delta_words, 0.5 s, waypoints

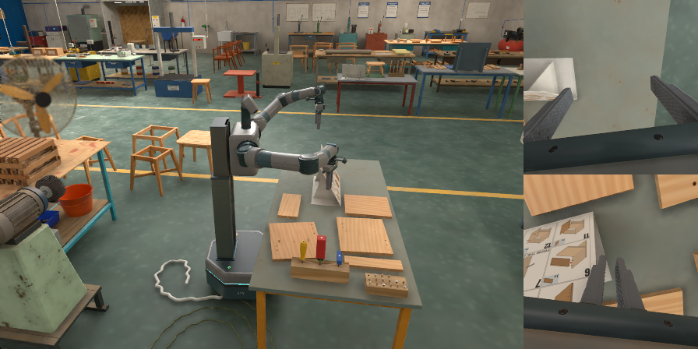R 409 1072 2012, 0 100 0, -53 0 -85, 16. L 411 862 2621, 0 100 0, 4 0 100, 128. Base. Camera 1220, -1 44 90, 100 1 0

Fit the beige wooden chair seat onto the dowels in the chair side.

R right 0 open 1 L right 0 tipaway 0 B509519493
